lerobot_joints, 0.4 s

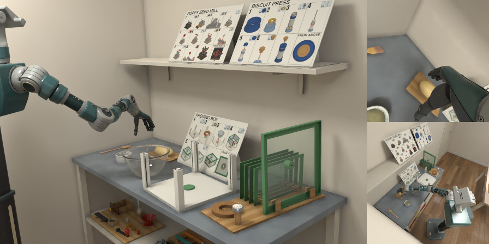R joints 36 38 -26 73 27 -64 26, 658 -360 162, -1 -5 -100, 96 -26 0, 96, tips 15 -10 123, 21 104 125, 4 104 125, -12 105 121, -28 103 103. Torso joints 908. Base. Camera -1247 -1381 710, 90 36 -23, 36 -93 -5
{"j1.pos": 35.7, "j2.pos": 38.0, "j3.pos": -25.6, "j4.pos": 73.4, "j5.pos": 26.6, "j6.pos": -63.8, "j7.pos": 26.2, "grip.pos": 100, "thumb_x.pos": 14.9, "thumb_y.pos": -10.2, "thumb_z.pos": 123.2, "index_x.pos": 20.7, "index_y.pos": 103.9, "index_z.pos": 124.6, "middle_x.pos": 3.9, "middle_y.pos": 104.0, "middle_z.pos": 125.5, "ring_x.pos": -12.5, "ring_y.pos": 105.0, "ring_z.pos": 121.5, "little_x.pos": -28.2, "little_y.pos": 103.4, "little_z.pos": 102.8, "t1.pos": 908.0, "forward.pos": 0.0, "left.pos": 0.0, "turn_left.pos": 0.0}

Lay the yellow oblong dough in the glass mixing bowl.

{"j1.pos": 32.6, "j2.pos": 37.9, "j3.pos": -19.0, "j4.pos": 71.6, "j5.pos": 24.0, "j6.pos": -62.2, "j7.pos": 39.1, "grip.pos": 100, "thumb_x.pos": 14.8, "thumb_y.pos": -10.1, "thumb_z.pos": 123.2, "index_x.pos": 20.7, "index_y.pos": 104.2, "index_z.pos": 125.4, "middle_x.pos": 3.9, "middle_y.pos": 103.5, "middle_z.pos": 125.4, "ring_x.pos": -12.5, "ring_y.pos": 104.8, "ring_z.pos": 121.5, "little_x.pos": -28.0, "little_y.pos": 103.6, "little_z.pos": 102.4, "t1.pos": 908.0, "forward.pos": 0.0, "left.pos": 0.0, "turn_left.pos": 0.0}
